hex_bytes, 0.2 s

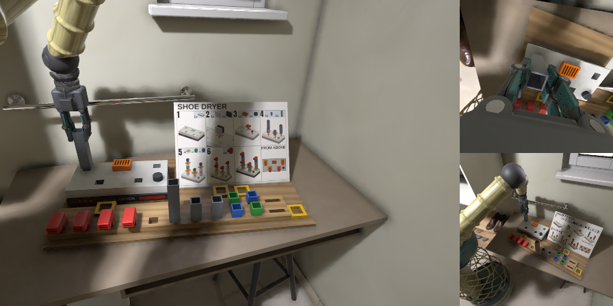R -451 424 795, 0 100 1, 99 0 17, 31. Camera 633, 3 51 86, 100 -6 0

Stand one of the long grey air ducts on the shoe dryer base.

7FE803839800800800CA2
